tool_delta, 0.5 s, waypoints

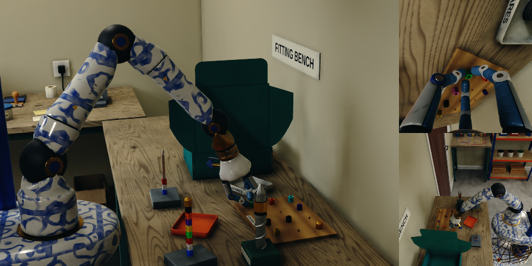R 118 674 1531, 36 93 9, 90 -37 24, 18, tips 0 -8 147, 18 11 146, -18 11 147. Base. Camera 1554, -1 30 96, 100 3 0

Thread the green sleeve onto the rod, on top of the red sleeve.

R499500503500500500496t500500499i498498500m503499500 B500500500
